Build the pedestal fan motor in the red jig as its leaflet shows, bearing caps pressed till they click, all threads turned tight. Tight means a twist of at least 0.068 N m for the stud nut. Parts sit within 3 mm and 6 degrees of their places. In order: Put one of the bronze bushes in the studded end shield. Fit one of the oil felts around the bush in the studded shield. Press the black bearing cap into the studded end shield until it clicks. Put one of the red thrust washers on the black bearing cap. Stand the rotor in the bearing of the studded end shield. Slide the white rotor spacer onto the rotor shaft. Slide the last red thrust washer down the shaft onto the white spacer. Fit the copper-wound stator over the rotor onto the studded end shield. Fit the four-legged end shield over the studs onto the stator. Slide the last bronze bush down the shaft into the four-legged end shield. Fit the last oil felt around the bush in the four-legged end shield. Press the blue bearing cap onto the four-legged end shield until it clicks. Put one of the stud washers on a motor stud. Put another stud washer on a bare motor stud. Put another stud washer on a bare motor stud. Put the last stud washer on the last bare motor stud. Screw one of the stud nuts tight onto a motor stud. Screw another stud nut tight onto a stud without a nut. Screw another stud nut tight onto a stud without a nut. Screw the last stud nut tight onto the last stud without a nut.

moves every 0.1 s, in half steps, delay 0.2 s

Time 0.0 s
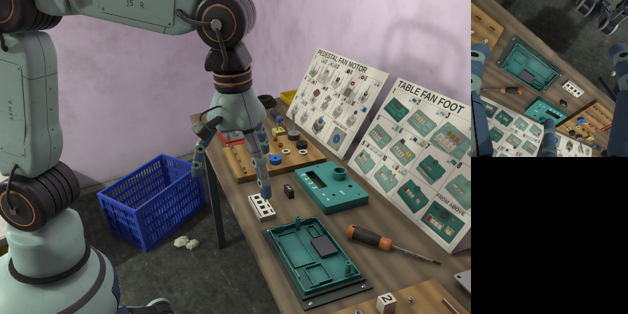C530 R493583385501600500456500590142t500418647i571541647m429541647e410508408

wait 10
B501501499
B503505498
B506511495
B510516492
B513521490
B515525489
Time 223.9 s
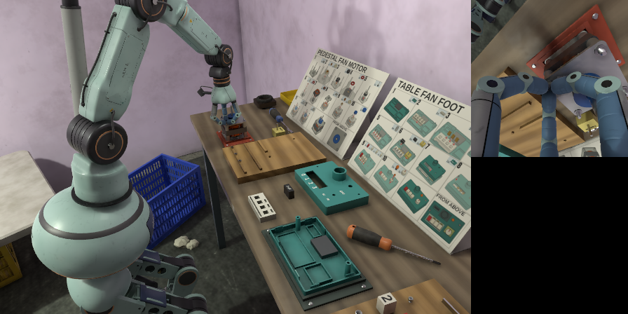C530 R477637553500600500581500559005t500489633i509506633m491505633e436521498

R502500502500494500500t500499500i501500500m500501500
R502500500500466500500t500497500i503501500m498502500
R500502500500424500500t500497500i503502500m497502500
R500502500500400500500
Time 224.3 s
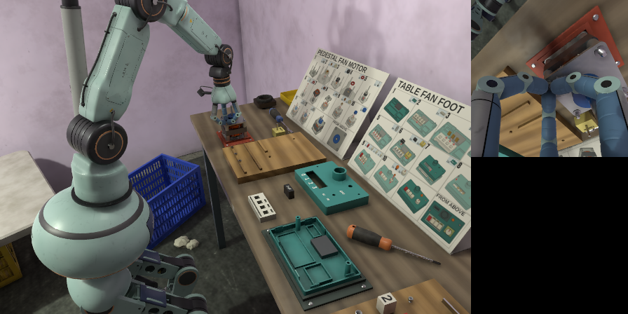C530 R477637553500600500577500564005t500489633i509505633m491505633e436521498

R500500500500392500500t500502500i499499500m501500500
R500500500500420500500t500506500i496497500m505498500
hold
R500500500500526500500t500500499i498499500m505497499
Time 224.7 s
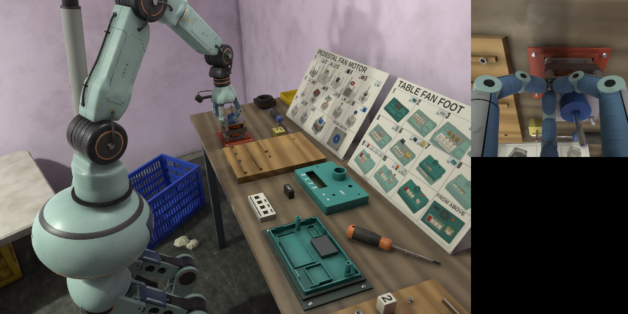C530 R478637553500600500516500599009t500488633i511506633m489506633e436521498

R500502502500576500500t500503497i497498497m503498497
R500502502500602500500t500505496i494497495m505497495
R500502500500608500500m504497496
R500502500500580500500t500502499i498499499m502499499
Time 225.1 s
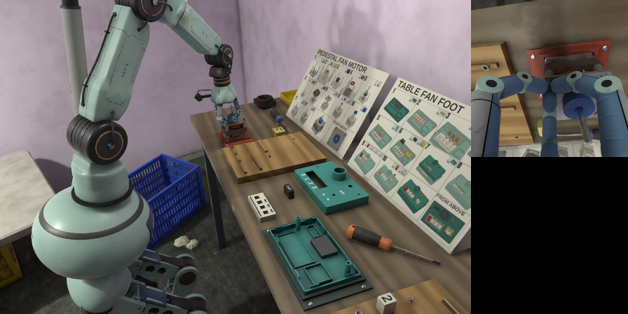C530 R478637553500600500545500589006t500489633i510505633m492505633e436521498

Rt500499500i501500500m500500501
R500502502500476500500t500497500i503501500m498501500
R500502502500424500500t500496500
R500500500500396500500
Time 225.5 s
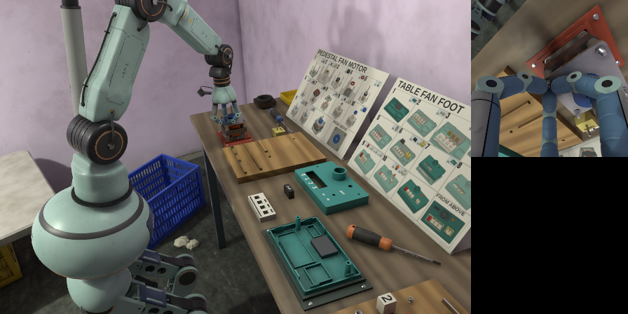C530 R478637553500600500578500563006t500488633i510506633m491505633e436521498

R500500500500392500500t500502500i498499500m500500499
R500500500500422500500t500506499i495497499m505497499
hold
R500500500500524500500i495497500
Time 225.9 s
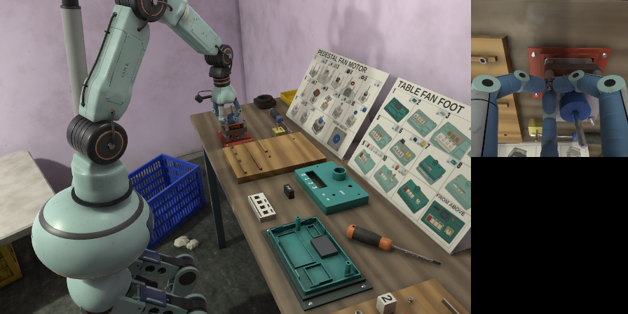C530 R477637553500600500512500599007t500488633i510506633m490505633e436521498

R500502500500576500500t500502498i497498497m503499497
R500502500500604500500t500504497i494498496m504497496
R500502500500610500500
R500502500500578500500t500502499i498499499m502498499
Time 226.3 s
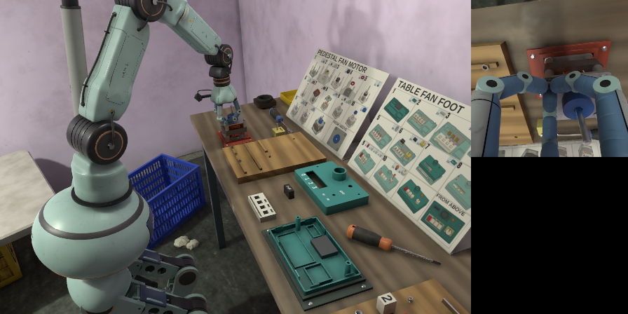C530 R477637553500600500554500584004t500489633i509504633m492505633e436521498

Rt500500501i501500501m500500501
R500502500500476500500t500497501i503501501m498501501
R500502500500424502500t500496501i504502501m497502501
R500502500500398502500t500496500m497502500
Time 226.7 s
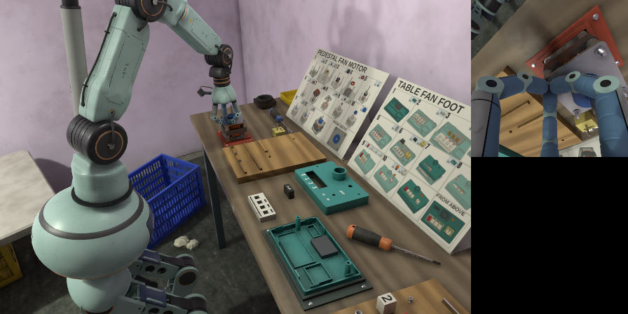C530 R478637553500600500577500563005t500489633i509504633m492505633e436521498

R500500500500392500500t500502499i498500499m500499499
R500500500500420500500t500507499i494498499m505496499
Rt500506499m505497499
R500500500500526500500t500505500i499500500m505497500
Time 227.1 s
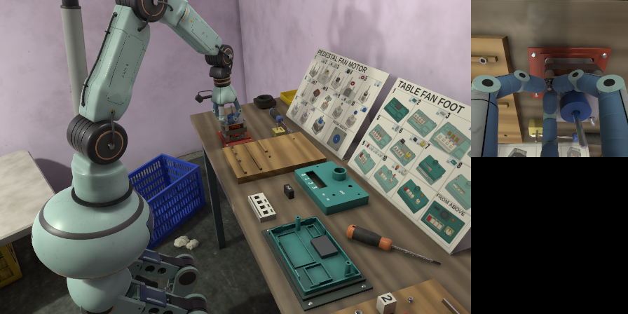C530 R478637553500600500512500599007t500488633i510505633m491505633e436521498

R500502500500576500500t500502498i496498497m503498497
R500502500500602500500t500504496i494497495m505497495
R500502502500610500500
R500502500500580500500t500502499i497499499m502499499
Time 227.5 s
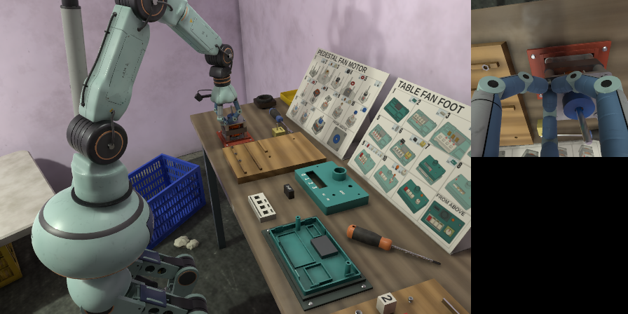C530 R478637553500600500554500584005t500489633i510505633m492505633e436521498

Rt500500501i501500501m500501501
R500502500500476500500t500498501i503501501m499502501
R500502502500424500500t500496501i505502501m497503501
R500502502500398500500
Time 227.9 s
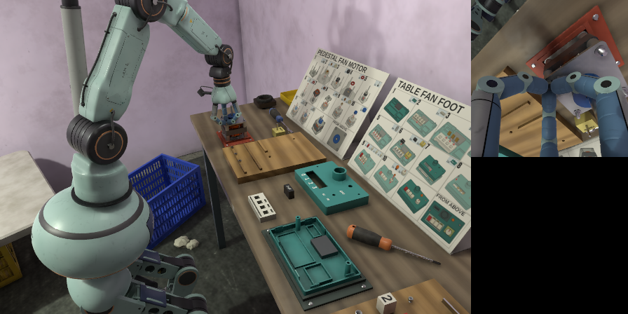C530 R477637553500600501574500568006t500489634i510506633m491505633e436521498

R500500500500390500500t500500499i499500499m500500499
R500500500500420500500t500507498i494497498m506496498
Rm506496499
R500500500500524500500t500503499i495497499
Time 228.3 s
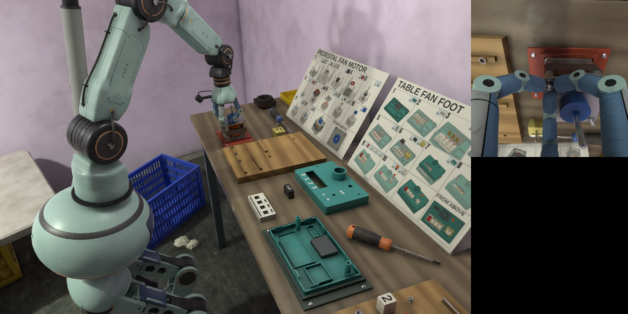C530 R477637553500600500512500599008t500488633i511506633m490506633e436521498

R500500500500576500500t500503498i497498498m503498497
R500502500500604500500t500504496i495497495m505497494
R500502500500612500500i495497496m505497495
R500502500500582500500t500502499i498499499m502498499
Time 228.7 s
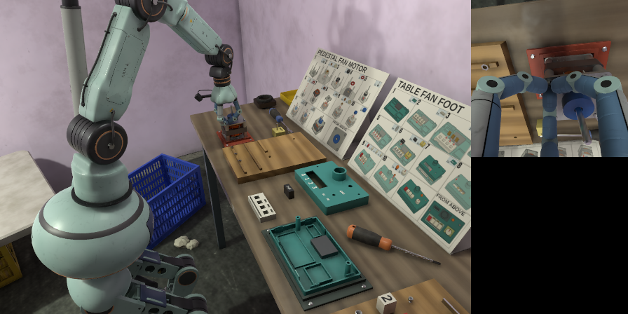C530 R478637553500600500544500590005t500489634i510505634m492505634e436521498

Rt500500501i500500501m500500501
R500500502500474500500t500497501i502501501m498501501
R500502502500424500500t500496501i504502501m497502501
R500502500500398500500t500496500
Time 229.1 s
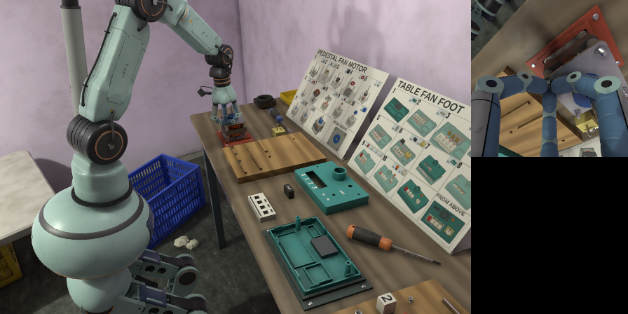C530 R478637553500600501573500568006t500488634i510506634m491505634e436521498

R500500500500392500500t500502499i499499499m499500499
R500500500500420500500t500507498i494497498m506496498
R500500500
R500500500500526500500t500501499i495497499
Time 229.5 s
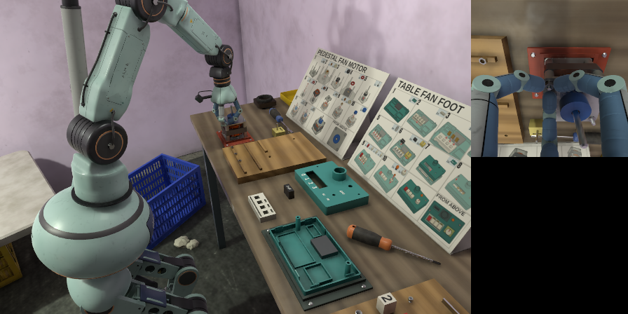C530 R478637553500600500516500599010t500486634i512507634m489506634e436521498

R500500500500576500500t500503498i497498497m503498497
R500502500500604500500t500504496i494497495m505497495
R500502500500610500500
R500502500500580500500t500502499i498499499m502498499
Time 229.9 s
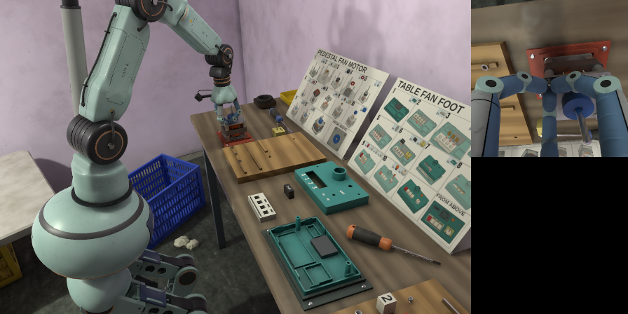C530 R478637553500600501544500590005t500488633i509505633m492505634e436521498

Rt500499501i501501501m499500501
R500502500500474500500t500497501i503502501m497501501
R500502500500424500500t500496501i504502501m496501501
R500500500500396500500
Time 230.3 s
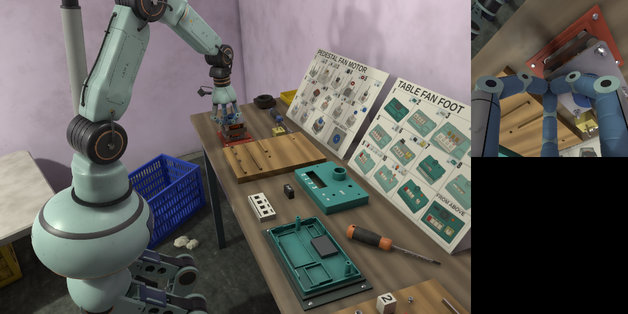C530 R478637553500600501578500563005t500489633i509505633m492505633e436521498

R500500500500392500500t500502499i499500499m499500499
R500500500500420500500t500507499i494497499m506497499
Rm506497499
R500500502500526500500t500505500i497499500
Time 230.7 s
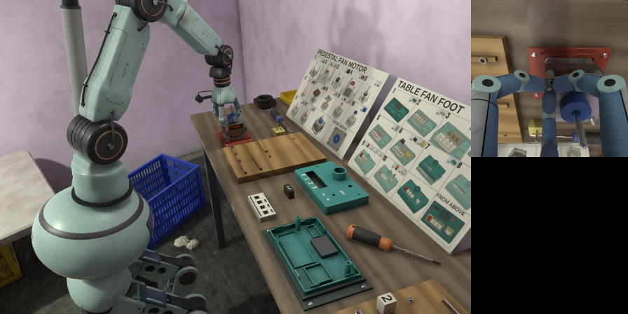C530 R478637553500600500516500599010t500486633i512506633m489506633e436521498

R500500500500576500500t500502498i496498497m503498497
R500502500500604500500t500504496i494497495m505497495
R500504502500610500500
R500502502500582500500
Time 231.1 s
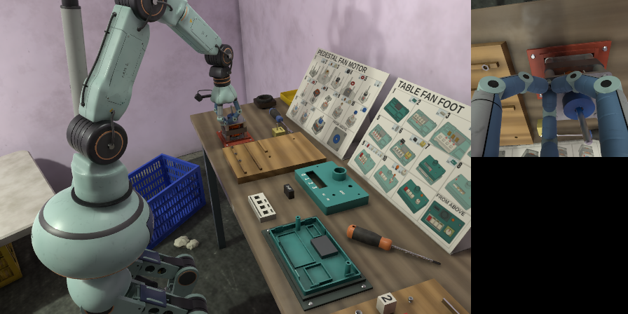C530 R478637553500600501544499590005t500489634i510505634m492505634e436521498

R500500500500538500500t500505496m507498495
Rt500506496i494496495m508497495
Ri493495495m508497494
hold
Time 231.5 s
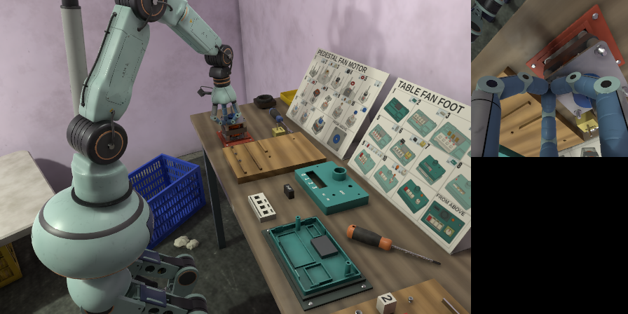C530 R477637553500600501580500559004t500489633i509505633m491504633e436521498

Rt500503498i497498497m504498497
R500500502500496500500t500499500i501500500m499500500
R500502502500466500500t500497500i502501500m498501500
R500502502500424500500t500497500i503502500m497502500
R500500500500398500500
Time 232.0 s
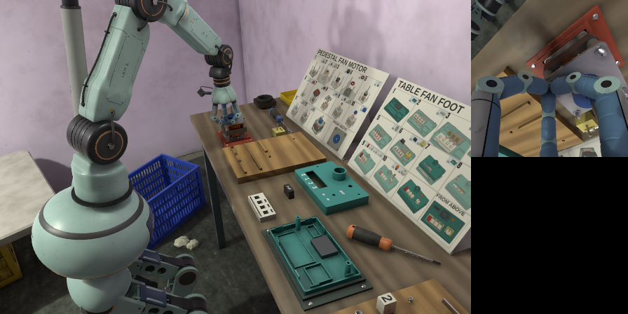C530 R477637553500600501578500563005t500489633i509505633m491504633e436521498

R500500500500390500500t500501500i499499500m501501500
R500500500500420500500t500505500i496497500m505498500
R500500500500470500500
R500500500500526500500t500501500i495497500m505498500
